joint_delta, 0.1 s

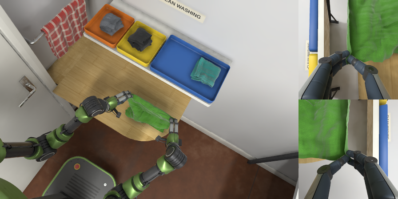R joints 25 10 118 26 -102 -38, 620 -308 238, 88 39 -26, 24 11 97, 0, tips 0 -5 146, 12 4 147, -12 3 147. L joints -26 11 117 0 -93 1, 619 -42 240, 87 -41 -26, -24 11 -96, 0, tips 0 4 147, 12 -5 147, -12 -5 148. Torso joints 608. Base. Camera 246 -245 1284, 37 9 -93, 50 -86 11

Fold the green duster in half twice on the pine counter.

R480532447472503503500t500517491i500487493m500487494 L515533444509498489500t500481490i500515493m500517492 B500500500
